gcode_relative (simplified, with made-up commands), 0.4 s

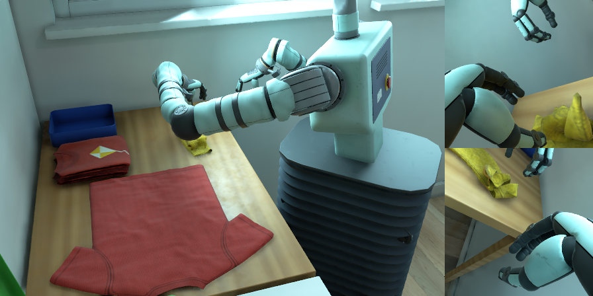R 421 -152 845, 0 0 -100, 94 35 0, 19, tips 13 24 105, 18 56 105, 4 55 105. L 546 -9 859, 1 -27 -96, 11 96 -27, 49, tips 13 -8 105, 18 -70 105, 3 -70 105. Base. Camera -192 1156 1536, 41 -74 -53, -88 -48 0

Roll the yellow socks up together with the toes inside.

T1 G91 G1 X0.0 Y0.0 Z0.0 A0.0 B0.0 C0.0 S19.2
T2 G91 G1 X-0.6 Y-12.3 Z6.8 A14.6 B-0.1 C-0.8 S49.6
